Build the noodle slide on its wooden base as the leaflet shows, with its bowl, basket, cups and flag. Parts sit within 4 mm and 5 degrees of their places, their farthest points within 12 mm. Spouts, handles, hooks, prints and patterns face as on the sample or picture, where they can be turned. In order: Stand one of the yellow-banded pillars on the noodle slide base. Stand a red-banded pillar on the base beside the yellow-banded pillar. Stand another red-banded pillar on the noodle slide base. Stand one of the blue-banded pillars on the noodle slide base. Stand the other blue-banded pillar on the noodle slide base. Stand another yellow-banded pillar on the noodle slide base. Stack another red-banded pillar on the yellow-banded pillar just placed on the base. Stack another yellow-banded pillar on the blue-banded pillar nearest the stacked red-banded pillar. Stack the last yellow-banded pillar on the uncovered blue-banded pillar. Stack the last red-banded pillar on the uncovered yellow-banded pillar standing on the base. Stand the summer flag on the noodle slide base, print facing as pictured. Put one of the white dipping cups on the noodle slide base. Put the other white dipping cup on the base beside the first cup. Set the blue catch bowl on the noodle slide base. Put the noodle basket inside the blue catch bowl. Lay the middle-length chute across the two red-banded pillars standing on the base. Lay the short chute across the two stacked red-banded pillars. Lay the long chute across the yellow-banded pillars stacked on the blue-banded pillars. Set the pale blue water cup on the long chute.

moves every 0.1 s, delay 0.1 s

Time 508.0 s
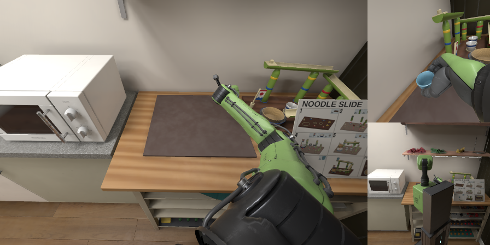C546 R554616428484564575597495525043t515517624i524575626m506574625r490542557e570598321 E460545

R504447504500508500500
R507447504500506500500
R510447503500505500500
R514448502500504500500
R517449502501504500500
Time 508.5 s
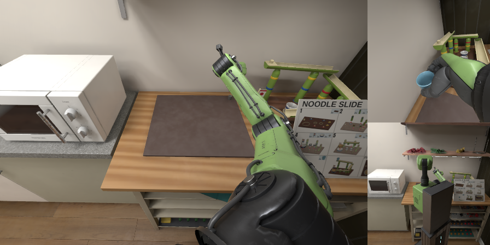C546 R559587430493565576599495514043t515517624i524575626m506574625r489543556e566588329 E460545

R522453502502503500500
R529456503502504500500
R537465503501505500500
R545476503500506499500
R549487504500506499500
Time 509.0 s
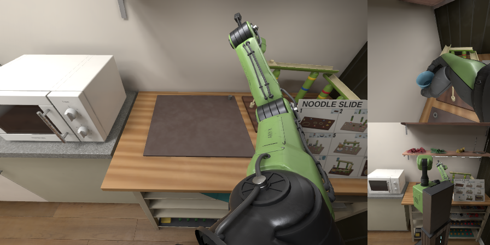C546 R577566432499564577600495505043t515517624i524575626m506574625r489543556e568577333 E460545

R551494505499506499500
R550498504500505499500
R545498503
R536500502501502500500
R524506501500502501500
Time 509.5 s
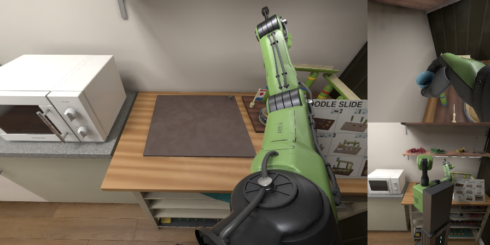C546 R600564435505564577600494498043t515517624i524575626m506574625r489543556e571570332 E460545

R513507500
R505504500500501500500
hold
R499500499
hold
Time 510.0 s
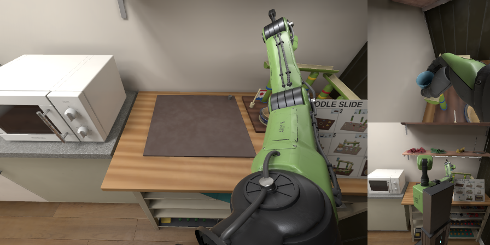C546 R606567435506564576600495496043t515517624i524575626m506574625r489543556e572569332 E460545

hold
hold
hold
R500499499
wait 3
R500501500499500500500
R500502500498499501500
R499502500498499501500
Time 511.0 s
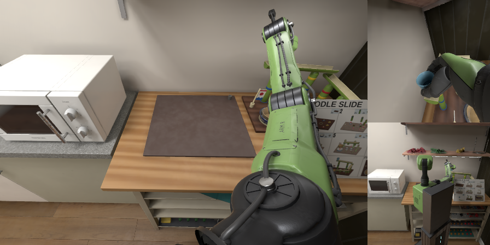C546 R606567435506565576600495496043t515517624i524575626m506574625r489543556e572569332 E460545

R499502499498499501500
R500503499499500500500
R500505500500501500500
R500507500500501500500
R499508500500501500500
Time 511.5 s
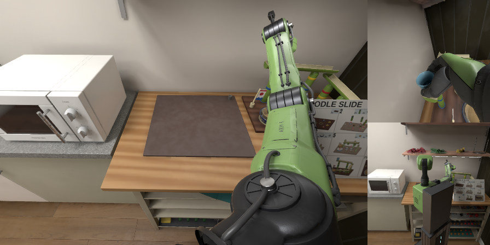C546 R606569435505567574600496497043t515517624i524575626m506574625r489543556e571569332 E460545

R499508499500502500500
R499508499
R500505500
hold
hold
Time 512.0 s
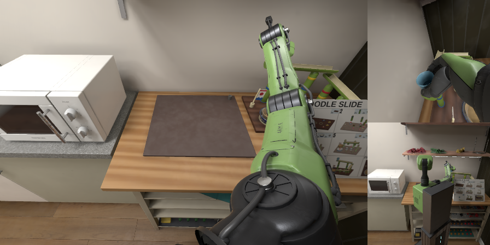C546 R606573435507567574600496495043t515517624i524575626m506574625r489543556e571571332 E460545

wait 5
Rt501511498i499495499m500495499
Rt501500500i500499500m500499500
Rt500498500i500501500m500501500
Rt500498500i500503500m500503500
Rt500497500i500504500m500504500
Rt500493500i500508500m500509500r500499502
Rt500492500i500508500m500510500r500499505
hold
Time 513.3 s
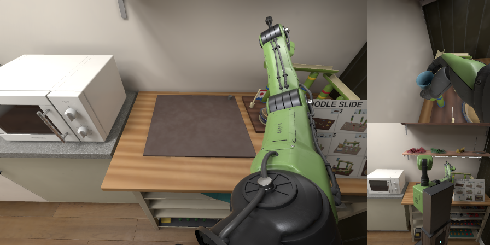C546 R606573435507567574600496495056t515511625i524582626m506581626r489542557e571571332 E460545

Rt500498500r501499506
Rr501499505
Rr501499505
hold
R500496499r500500501
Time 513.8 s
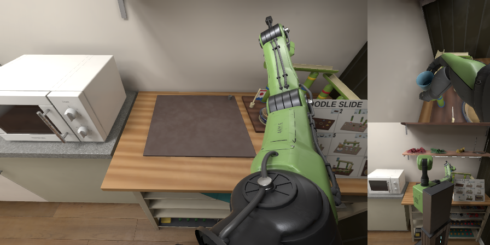C546 R606573435507567574600496495065t515507625i524586626m506586626r490540565e571571332 E460545

R500489499500499500500
R500482499500497499500
R501477499501496498500
R508478497501497495500
R520484494500498491500
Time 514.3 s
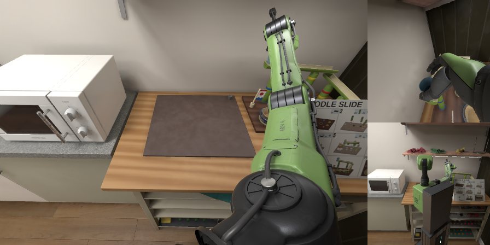C546 R607564434506566575600492499065t515507625i524586626m506586626r490540566e572568332 E460545

R531490490498501489500
R539494486497504490500
R543496483496505493500
R544496481496506495500
R543496481496506495500
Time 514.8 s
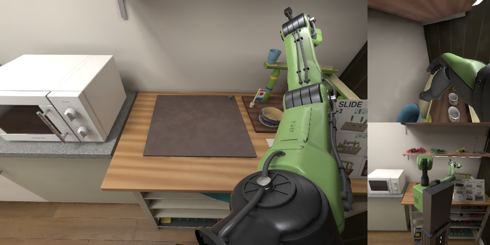C546 R629560427521568570597476494065t515507625i524586626m506586626r490540566e580563327 E460545

R541495481497505495500
R537494482497504496500
R530494485498502497500
R519495490499501498500
R508497495
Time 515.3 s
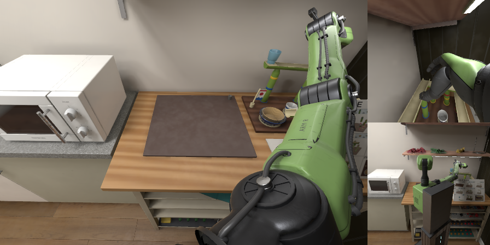C546 R647558419529570565595470490065t515507625i524586626m506586626r490540566e584559324 E460545

hold
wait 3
Rt500499500i500502500m500499499
Rt500495500i498506500m499488496
Rt500489500i495513500m498470482
Rt500484499i494515499m499463464
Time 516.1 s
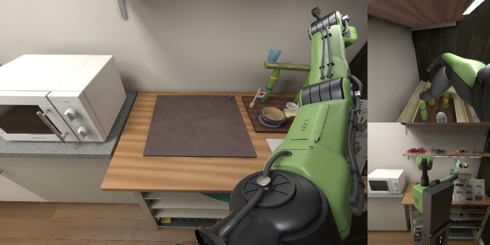C546 R648558418530570565595469489066t515504625i523590626m506579623r490540566e585558324 E460545

Rt500485498i494513498m501471460
Rm501486471
hold
Rt500499500m500498493
Rm500500495
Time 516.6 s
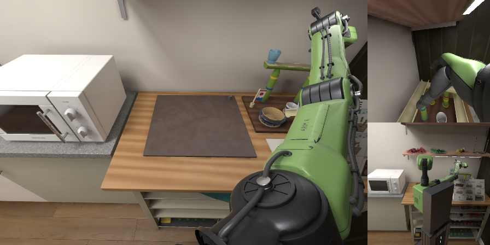C546 R648558418530570565595469489072t515488623i516606624m506544579r490540566e585558324 E460545

R493503500498501500500t500514502i499492502
R480508500495502501500t500512502i499488502
R467512501491502501500t500513501i500489501
R457515500488501501500t500510500i500488500
R452515498486499501500t500509500i500490500
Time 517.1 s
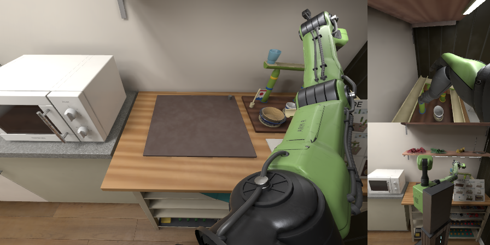C546 R638562418531576557595469490052t515501625i515593626m506544575r490540566e583562325 E460545

R451513497484496500500t500510500i500489500
R454511496483492498500t500510500i500489500
R458508496483490497500t500509500i500489500
R462506496485489497500t500509500i500488500
R466504497486489496500t500508500i500488500
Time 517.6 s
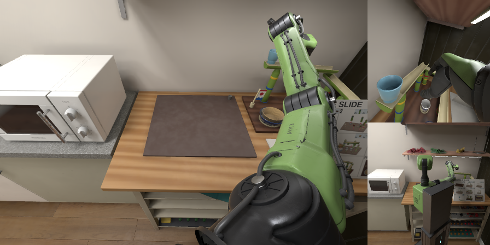C546 R615568416529588538594466508031t515515625i515578626m506543575r490540566e579567327 E460545

R468505497486488496500t500509500i500494500
R469505498486487496500t500500499
R471506498486487497500t500506498i500492498m500500499
R475508498486488497500t500504500i500497500m501500500
R478511499487488496500t500506499i500494499
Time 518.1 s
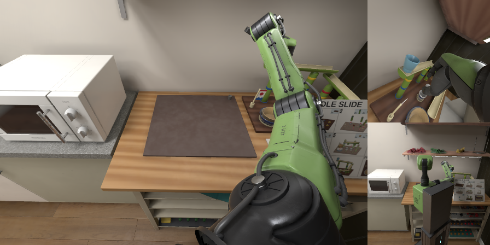C546 R596572413529594519584465541015t515524624i515565625m506543574r490540566e574572330 E460545

R480513500487488495500t501512498i502490497m500500497r500500497
R483514500486488495500t500501500i500499500m499500500r499500500
R486514501486488495500i499505501r500500501
R488515502487488495500m500500502
R490515502488488494500
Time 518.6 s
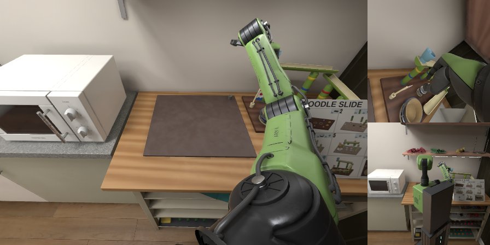C546 R587579412535594504570471565007t515530624i516562625m506543573r490540565e571576331 E460545

R491515503488487494500
R493515504488487494500
R496516505488487493500
R499517506489487492500
R502517507489487492500
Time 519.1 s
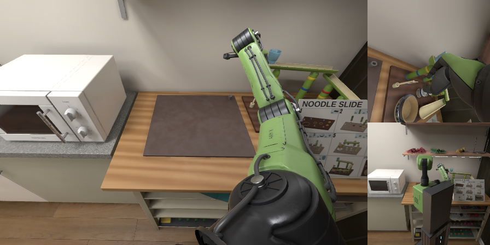C546 R584587414547588492548481586012t515528624i515566625m506543574r490541566e568580331 E460545

R505517508489487492500
R511518510491488492500
R517518511492489492500
R519518509494492493500
R518517506497496496500
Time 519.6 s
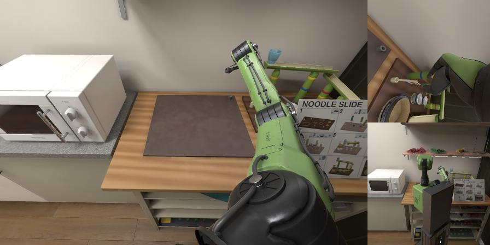C546 R590598419564576489523494597012t515528624i515566625m506543574r490541566e567582331 E460545

R513512504499499498500
R506505502
hold
R499499500
hold
hold
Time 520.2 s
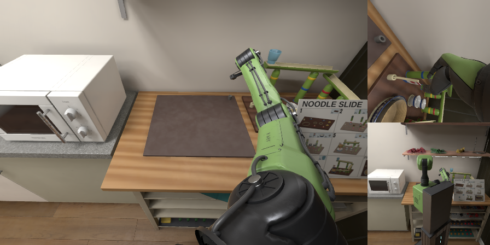C546 R595602420566574490521495598012t515528624i515566625m506543574r490541566e567583331 E460545

R500508501500499500500
R501516502
R500519501
R500517500
R500513499
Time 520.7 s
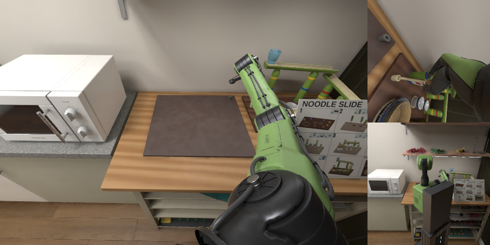C546 R595609421566574490520495598012t515528624i515566625m506543574r490541566e567585330 E460545

R500510499
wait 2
R500500500
hold
Rt500501500i500499500
R500500503501500501500t500500501
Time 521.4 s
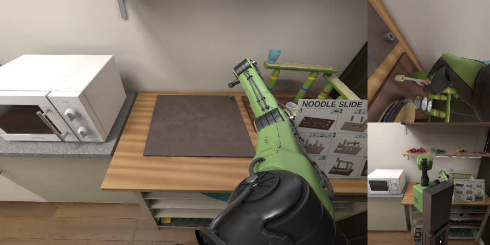C546 R595612421566574490520495598012t515528624i515565625m506543574r490541566e567586329 E460545

R500499505501500502500t500500501
R500499503t499500500
R501500501t500500499i500501500
hold
hold
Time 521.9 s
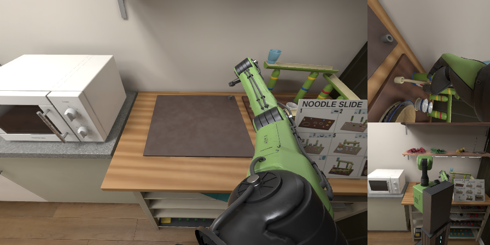C546 R596612422565576491520495598011t515528624i515565625m506543574r490541566e566586330 E460545

R500499501501500500500
R500499502
R500499502500500501500
R500500502500500501500
R499500502501500501500
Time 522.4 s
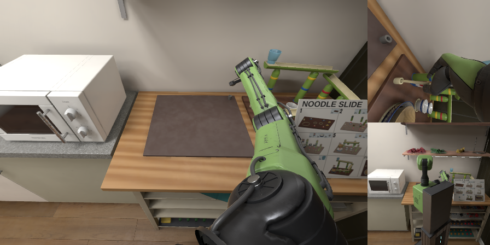C546 R596612423564576492520494598012t515528624i515565625m506543574r490541566e566585330 E460545

hold
R500499501
R501499502501500501500
hold
hold
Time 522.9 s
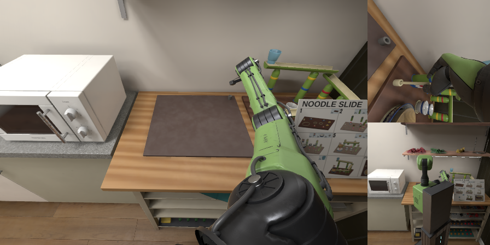C546 R596612424563577493520493598012t515528624i515565625m506543574r490541566e565585331 E460545

R499500499
R499500498499500499500
hold
hold
hold
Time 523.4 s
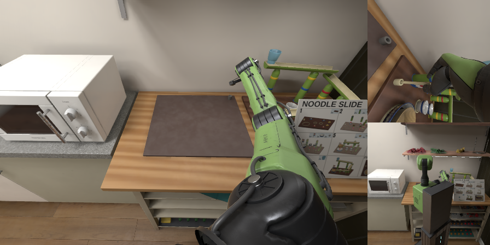C546 R596612424563577492520494598012t515528624i515565625m506543574r490541566e565585331 E460545

Rt500491500i500509500
Rt500482500i500518500
Rt500483500i500517500
hold
hold
hold
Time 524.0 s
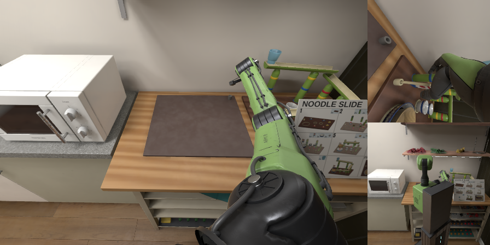C546 R596612424563577492520494598038t515510624i515584625m506543574r490541566e565585331 E460545

hold
hold
R499497499
R498493499500500499500
R497488499500499499500
R495484498500499498500
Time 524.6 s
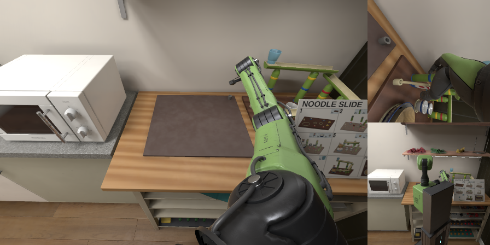C546 R595610423564576492520493598039t515510624i515584625m506543574r490541566e566584331 E460545

R491481496500499497500
R486479495500498497500
R478480493
R470484489500500501500
R468489486499501503500
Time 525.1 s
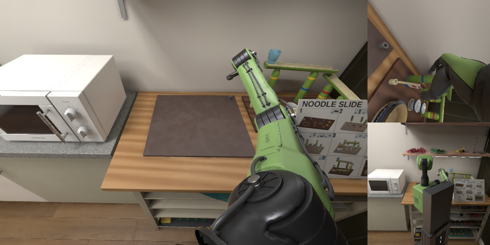C546 R589601421567574494517492598039t515510624i515584625m506543574r490541566e567584330 E460545

R472492485499503503500
R481496488500503503500
R492499494
hold
hold
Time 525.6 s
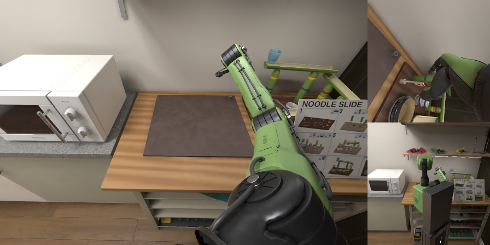C546 R577597415563577492520493598039t515510624i515584625m506543574r490541566e565586330 E460545

hold
hold
R512501502500501499500t500510500i500491500
R524503505501503499500t500514500i500488500
R533506508501503498500i500488500
R535510510501502498500t500510500i500489500
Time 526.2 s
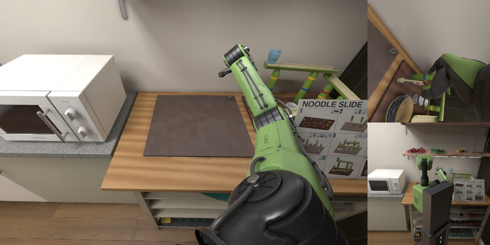C546 R582598416564576491523493597028t515517624i515577625m506543574r490541566e567585330 E460545

R528516509t500507500i499495500
R517521508500500500500t500501500i499495500
R509522506500499501500t500502500i500497500
R505519505500499501500i500496499
R503514503500500501500t501508498i502490497m500500498r500500498
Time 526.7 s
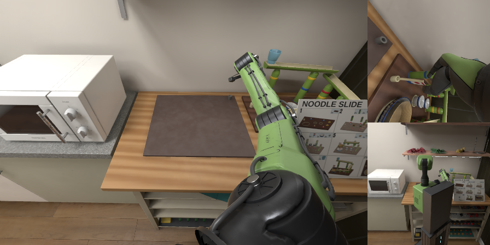C546 R595608421564576490524493597014t515526624i515566626m506543574r490541566e567585330 E460545

R501511502500500501500t500501500i500498500m500501500r500499500
R500506502500499501500t501507499i501493499m500500499r500500499
R499502503499498500500t501512497i502489497m500500497r500500497
R499500503500498500500t500498501i499504501m500500501r500500501
R500499503
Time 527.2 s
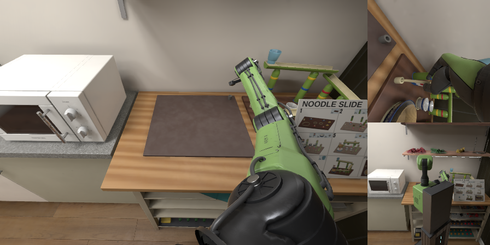C546 R596612422563577490522494597001t516534623i517557624m506543572r490540565e566585330 E460545

R500499502500499500500t499491502i498511502m500500502
R500500503500498500500t499496501i499504501m500500501
R500500503500498500500t500499500i500501500
R500500502
R499499502500499500500
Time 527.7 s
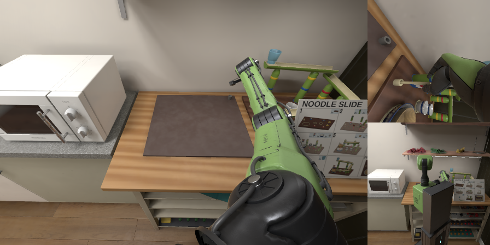C546 R596612424563577493519493598012t515528625i515565626m506544574r490540566e565585331 E460545

R499499502500499500500
R500499502500499500500
R500500502500499500500
hold
hold
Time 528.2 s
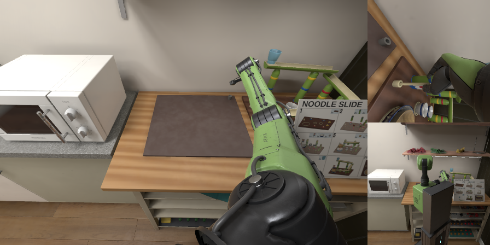C546 R596612425563577494517494598012t515528624i515565625m506544574r490540566e565584331 E460545

R500500498
R500500497500501500500
R500499497500502500500
R500499497
R500499496500502500500
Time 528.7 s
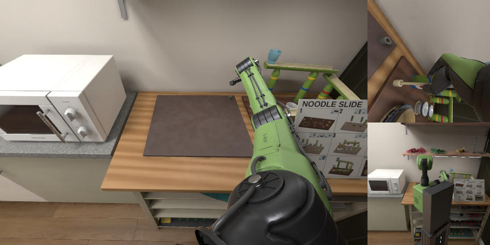C546 R596612424563577493519494598012t515528624i515565625m506544574r490540566e565585331 E460545

R500500496500502500500
R500500496500502500500
R500500496500502500500
R499500497
hold
